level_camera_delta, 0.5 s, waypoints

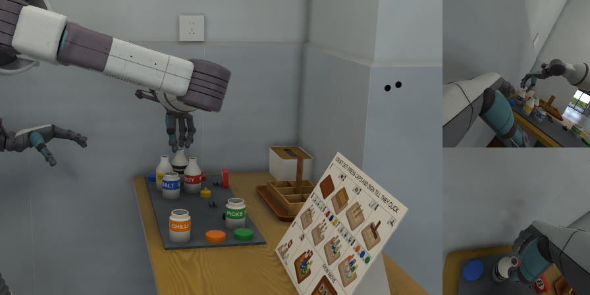R -127 534 2101, 2 100 4, 47 -4 88, 39, tips 21 28 153, 34 88 154, 9 88 154. L -477 533 1982, 85 38 -37, -49 29 -82, 119, tips 21 14 152, 30 -130 154, 6 -130 154. Base. Camera 672, 1 25 97, 100 -2 0

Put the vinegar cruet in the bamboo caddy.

R500521501501500500486t500507500i500492500m500492500 L500500500502500499500i500500500m500500500 B500500500
